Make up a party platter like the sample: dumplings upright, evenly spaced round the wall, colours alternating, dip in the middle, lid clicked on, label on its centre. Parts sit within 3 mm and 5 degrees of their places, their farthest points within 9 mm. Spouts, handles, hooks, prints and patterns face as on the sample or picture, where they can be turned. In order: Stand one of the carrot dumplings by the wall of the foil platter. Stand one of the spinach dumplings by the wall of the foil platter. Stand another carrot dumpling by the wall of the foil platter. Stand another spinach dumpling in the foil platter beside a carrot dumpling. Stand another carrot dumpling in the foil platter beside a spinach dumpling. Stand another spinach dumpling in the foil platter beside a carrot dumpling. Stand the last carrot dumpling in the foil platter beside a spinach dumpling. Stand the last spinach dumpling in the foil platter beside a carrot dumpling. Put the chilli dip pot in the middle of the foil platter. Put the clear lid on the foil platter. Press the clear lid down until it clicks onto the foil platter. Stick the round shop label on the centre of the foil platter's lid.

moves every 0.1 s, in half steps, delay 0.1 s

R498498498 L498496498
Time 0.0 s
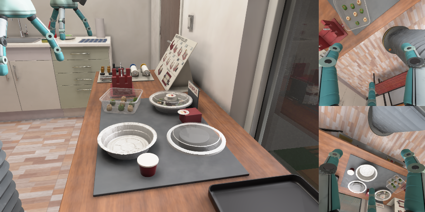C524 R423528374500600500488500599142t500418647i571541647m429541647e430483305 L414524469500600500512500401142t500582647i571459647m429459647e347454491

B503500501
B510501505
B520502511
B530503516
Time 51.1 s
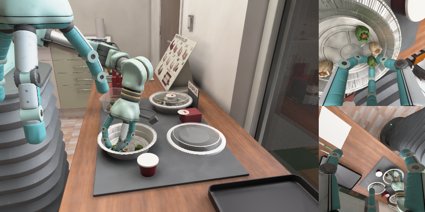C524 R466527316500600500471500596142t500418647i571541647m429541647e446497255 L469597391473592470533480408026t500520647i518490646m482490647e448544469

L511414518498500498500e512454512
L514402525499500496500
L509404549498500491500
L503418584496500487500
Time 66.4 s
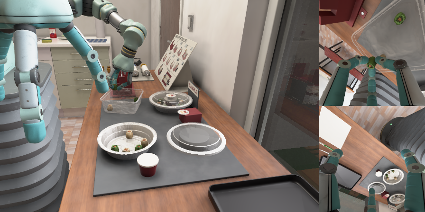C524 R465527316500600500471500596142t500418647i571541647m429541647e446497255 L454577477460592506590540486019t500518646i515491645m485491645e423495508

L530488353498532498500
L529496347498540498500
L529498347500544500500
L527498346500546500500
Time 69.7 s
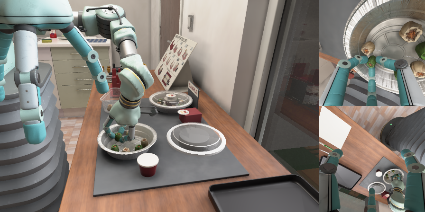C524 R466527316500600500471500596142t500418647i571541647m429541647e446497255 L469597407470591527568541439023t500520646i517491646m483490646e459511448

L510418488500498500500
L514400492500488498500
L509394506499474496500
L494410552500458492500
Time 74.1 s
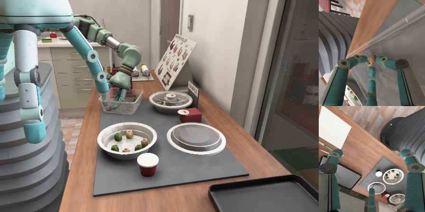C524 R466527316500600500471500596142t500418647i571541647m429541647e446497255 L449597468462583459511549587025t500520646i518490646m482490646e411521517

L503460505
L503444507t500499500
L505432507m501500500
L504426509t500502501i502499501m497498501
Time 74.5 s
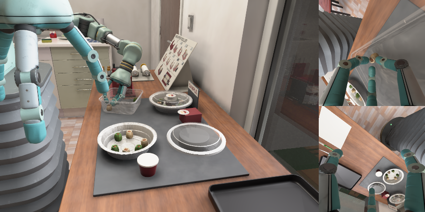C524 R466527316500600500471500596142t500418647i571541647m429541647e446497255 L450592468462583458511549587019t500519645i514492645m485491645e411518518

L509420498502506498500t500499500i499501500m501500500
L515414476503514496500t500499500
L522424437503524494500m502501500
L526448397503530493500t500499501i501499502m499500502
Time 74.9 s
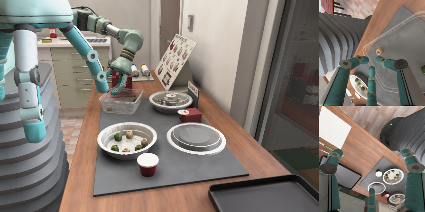C524 R465527316500600500471500596142t500418647i571541647m429541647e446497255 L451580468462583460514548587019t500518646i514492645m485491645e411512518

L529474367506544491500t500500501i500500501m499500500
L529490355506562491500t500498500i498501500m501501500
L528496353506578491500t500499500i499501500m501500500
L520498384505566495500i501499500m500500501
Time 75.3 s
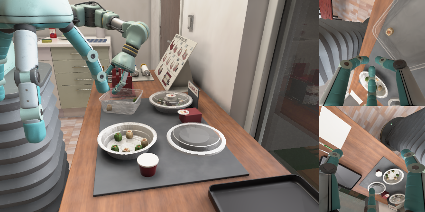C524 R466527316500600500471500596142t500418647i571541647m429541647e446497255 L457573449458586473537544582018t500517646i514492646m485491645e427508507

L511498431502540498500i502499501
Lm500500501
Lt500501500
hold
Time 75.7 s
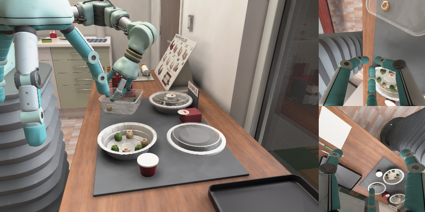C524 R466528315500600500471500596142t500418647i571541647m429541647e446497255 L460573434453587488560542569018t500516646i514492647m485491646e441505493

hold
hold
hold
L495498513502496500500t500503500i503498500m497499500
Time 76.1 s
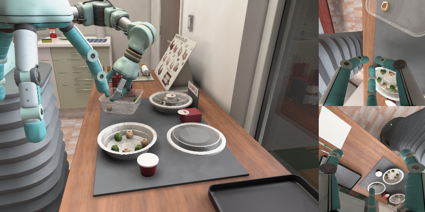C524 R466527316500600500471500596142t500418647i571541647m429541647e446497255 L460573435453587487560542568019t500517646i515492647m485491647e441505493

L490498533502490502500
L484498564503478507500
L480498586506466511500m499499500
L481500590510448520500
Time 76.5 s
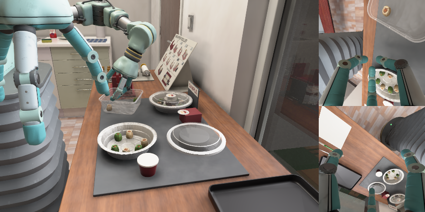C524 R466527316500600500471500596142t500418647i571541647m429541647e446497255 L458573441452586485553542573024t500520646i517490647m482490647e436505499

L482500582515432527500
L484500574518424534500
L484502574520426536500
L480514586516442532500
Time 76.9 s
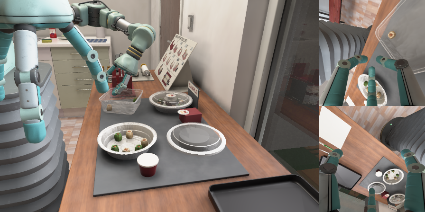C524 R466527316500600500471500596142t500418647i571541647m429541647e446497255 L456573454447580472515541590025t500520646i518490647m482490647e428508507

L478528594512460525500
L482536574507476516500
L487538546506486509500
L492526519503492505500
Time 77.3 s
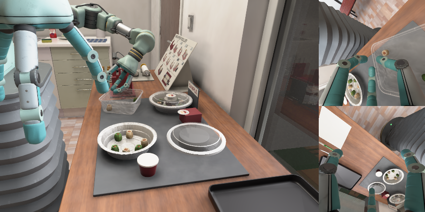C524 R466527316500600500471500596142t500418647i571541647m429541647e446497255 L453578468444575464487535593025t500520646i518490647m482490647e423511511

hold
hold
hold
L498498500
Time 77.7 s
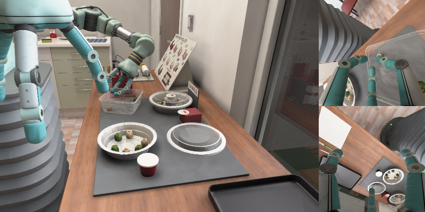C524 R466527316500600500471500596142t500418647i571541647m429541647e446497255 L452581469443574464484534593025t500520646i518490647m482490647e422512511

hold
L496504499
L492514499
L488532498
L484550497
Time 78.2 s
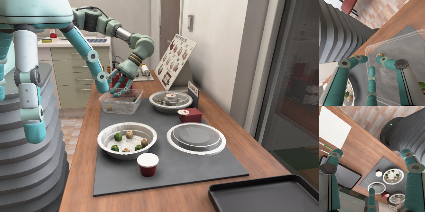C524 R466527316500600500471500596142t500418647i571541647m429541647e446497255 L452582469443574464485534593025t500520646i518490647m482490647e422512511

L482562497
L485566495
L487558495
L491544496
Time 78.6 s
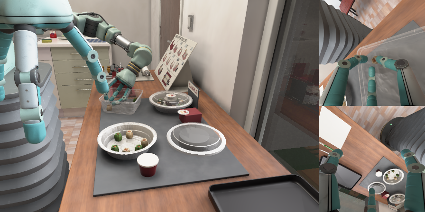C524 R466527316500600500471500596142t500418647i571541647m429541647e446497255 L450592468443574464485534593025t500520646i518490647m482490647e422518511

L494526499
L496512499
hold
hold
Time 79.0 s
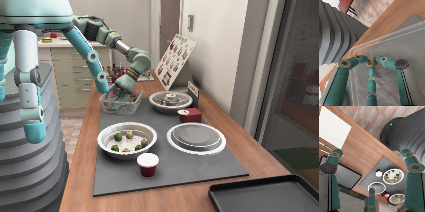C524 R466527316500600500471500596142t500418647i571541647m429541647e446497255 L449597468443574464485534593025t500520646i518490647m482490647e422522510

hold
Lt500497500i496502500m504502500
Lt500496500i495503500m505503500
hold
Lt500499500i498501499m502501499
Lt500496499i494503497m506503497
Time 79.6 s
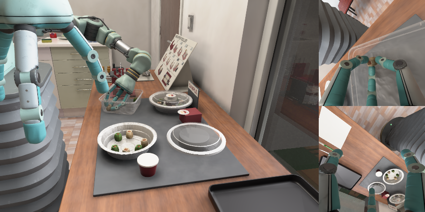C524 R466527316500600500471500596142t500418647i571541647m429541647e446497255 L449597468443574464485534593019t500518647i515491647m485491647e422522510

hold
hold
Li495503498m505503498
hold
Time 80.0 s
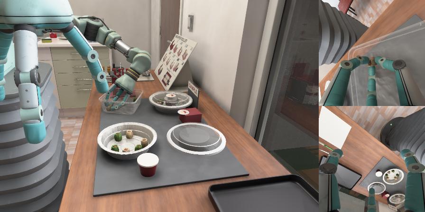C524 R466527316500600500471500596142t500418647i571541647m429541647e446497255 L449597468443574464485534593016t500517647i513492646m486492647e422522510

L502490502
L507484505
L520484514
L529492520
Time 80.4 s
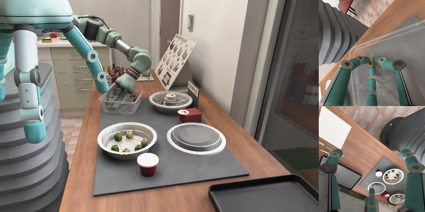C524 R466527316500600500471500596142t500418647i571541647m429541647e446497255 L450596469444574464485534593016t500517647i513492646m486493647e423521510

L527504519
L518510512
L505510507
L500506502
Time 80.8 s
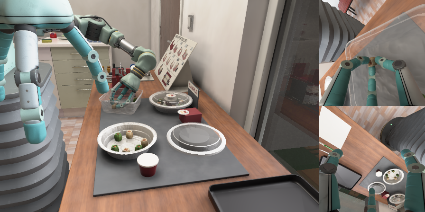C524 R466527316500600500471500596142t500418647i571541647m429541647e446497255 L455597471443574464485534593016t500517647i513492646m486493647e426521507

hold
hold
hold
hold
Li497502498m504502498
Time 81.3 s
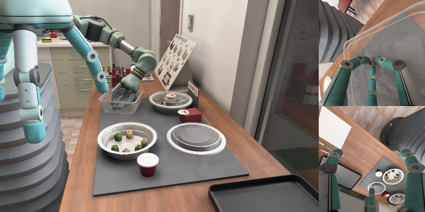C524 R466527316500600500471500596142t500418647i571541647m429541647e446497255 L454597471443574464485534593016t500517647i513492646m486493647e426522507

Lt500500499i500500499m501500499
Lt500502500i503498500m498498500
Lt500503500i504498500m496498500
Lt500503500i504498500m497498500
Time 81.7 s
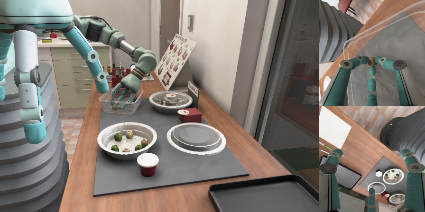C524 R466527316500600500471500596142t500418647i571541647m429541647e446497255 L455597471443574464485534593018t500518646i514492646m485492647e426522507

hold
L500490502t500501500i501499500
L502480502
L507460507
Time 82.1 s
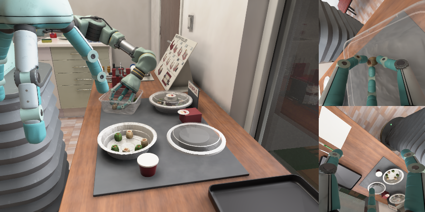C524 R466527316500600500471500596142t500418647i571541647m429541647e446497255 L455597471443574464485534593025t500521647i518490646m483490647e426522507

L512440510t500499500
L514428511497506495500
L514430511490518486500
L509442508483534472500
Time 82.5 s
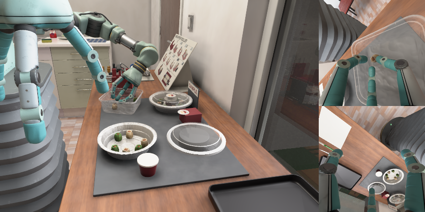C524 R466527316500600500471500596142t500418647i571541647m429541647e446497255 L457589473444574464485534593025t500520647i518490646m483490647e426516508

L501452504475548461500
L494466499472558456500
L487480495470562454500
L483490493472564454500
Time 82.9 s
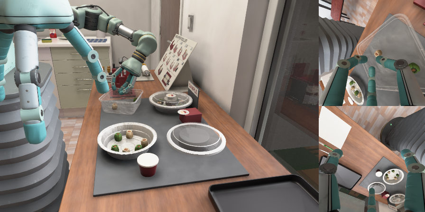C524 R466527316500600500471500596142t500418647i571541647m429541647e446497255 L458581474450580467515545588024t500520647i518490646m483490647e422510511

L483496493474564454500
L487498493477556459500
L490498498484544468500
L492498499490528480500
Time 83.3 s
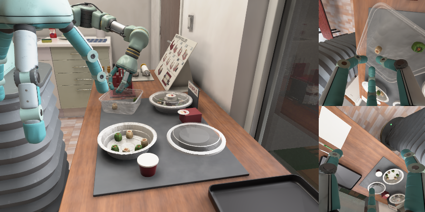C524 R466527316500600500471500596142t500418647i571541647m429541647e446497255 L456580473461587471557548567024t500520647i518490646m483490647e416509515

hold
hold
hold
hold
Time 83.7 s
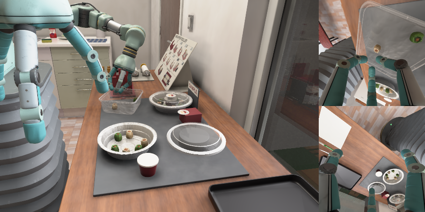C524 R466527316500600500471500596142t500418647i571541647m429541647e446497255 L456580472466589471569545557024t500520647i518490646m483490647e413509517

L496510499t500502500i501499500m498499500
L494524499
L493544497t500502500
L491558494
L489566494
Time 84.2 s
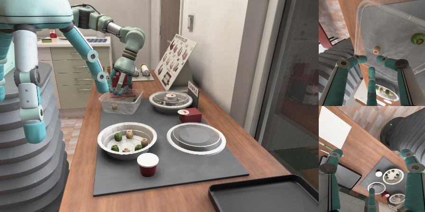C524 R466527316500600500471500596142t500418647i571541647m429541647e446497255 L455584472465589471568545557027t500521647i518489646m481489647e413511517

L491566494
L491552496
L493536497
hold
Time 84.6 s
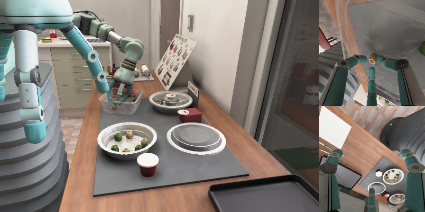C524 R466527316500600500471500596142t500418647i571541647m429541647e446497255 L454595471465589471568545557028t500522647i519489646m481489647e414517516

hold
L498500500
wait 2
Lt500496500i497503500m504502500
hold
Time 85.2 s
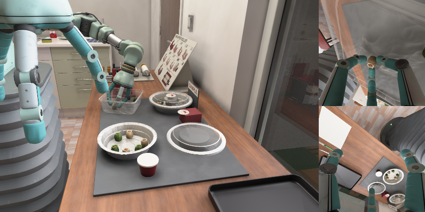C524 R466527316500600500471500596142t500418647i571541647m429541647e446497255 L454597471466589471568545558027t500521646i519489646m481489647e414519516

Li496502500m504502500
Lt500498499i496502498m504503498
L500490502t500497499i496502498m505503498
L502478502
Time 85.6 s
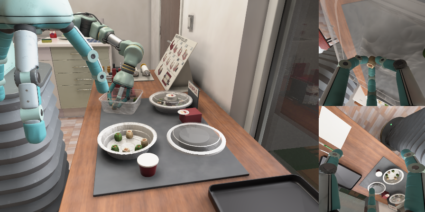C524 R466527316500600500471500596142t500418647i571541647m429541647e446497255 L454597471465589471568545558020t500518646i515491646m484491646e414519516

L503460505i497502499
L503444505
L505434507
L507428507
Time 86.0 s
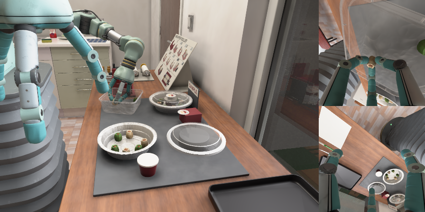C524 R466527316500600500471500596142t500418647i571541647m429541647e446497255 L455590472466589471568545558018t500517646i515492646m485492646e414514516

L509424498500504500500
L512414480500508500500
L516422446500514500500e540452473
L518444404500516498500
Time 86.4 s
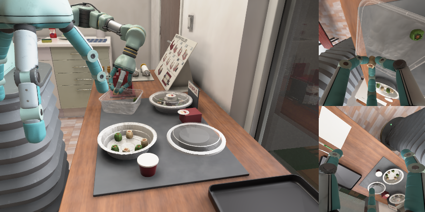C524 R465527316500600500471500596142t500418647i571541647m429541647e446497255 L456578471465589472570545556018t500517646i515492646m485492646e414509516

L519472369502524498500
L520488351502534498500
L521494345500542498500
L519498345500548498500
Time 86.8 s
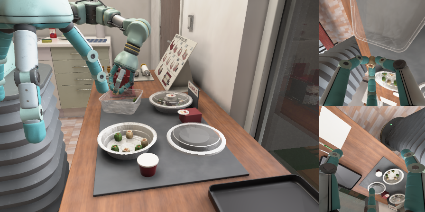C524 R466527316500600500471500596142t500418647i571541647m429541647e446497255 L460573450462590479578544545018t500517646i514492646m485492646e426505507

L519498345500550500500
L519498347500550502500
L519498347498544502500
L518502349498534502500
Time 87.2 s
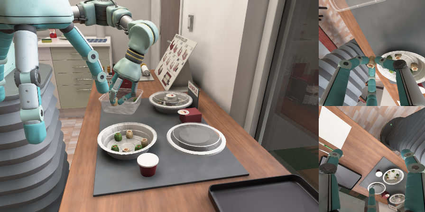C524 R466527316500600500471500596142t500418647i571541647m429541647e446497255 L464573424457590491587544521018t500517646i514492646m485492646e445504487

L515518364498524502500
L510546392500518502500
L505562430498514500500
L503560464498510500500
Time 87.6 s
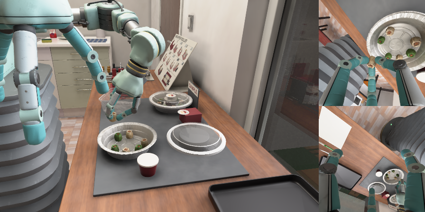C524 R466527316500600500471500596142t500418647i571541647m429541647e446497255 L467578402455589497589546507018t500517646i514492646m485492646e456507463

L498542487
hold
hold
hold
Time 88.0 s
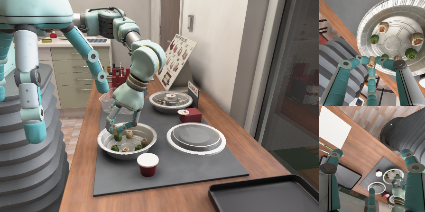C524 R466527316500600500471500596142t500418647i571541647m429541647e446497256 L467585399454589498589546504018t500517646i514492646m485492646e458513458

L498498502
hold
hold
hold
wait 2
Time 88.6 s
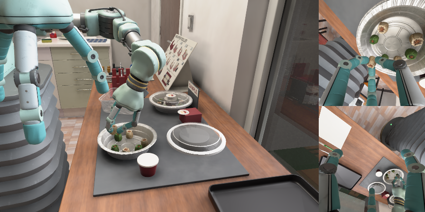C524 R466527316500600500471500596142t500418647i571541647m429541647e446497256 L467585399455589498589545504018t500517646i514492646m485492646e458513458

hold
L495512503
L493528505
L489550504
L487560504
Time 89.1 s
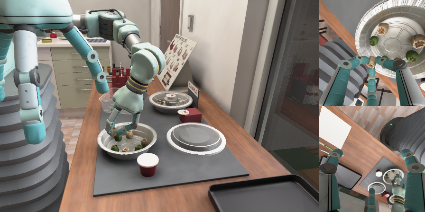C524 R466527316500600500471500596142t500418647i571541647m429541647e446497256 L467588399455589498589545504018t500517646i514492646m485492646e457514458

L487554502
L489542502
L494522501
hold
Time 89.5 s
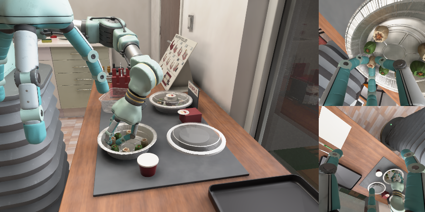C524 R466527316500600500471500596142t500418647i571541647m429541647e446497256 L465597399454589498589546504018t500517646i514492646m485492646e457521458

hold
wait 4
Lt500500499i500499500m500500499
Lt500503500i503498500m498498500
Li503498501m497498501
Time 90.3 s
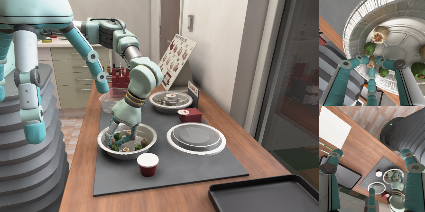C524 R466527316500600500471500596142t500418647i571541647m429541647e446497256 L465598399455589498589545504020t500518646i515491646m484491646e457521457

Lt500503501i503498501m497498501
Li502499501
L500492502m499500500
L502480502
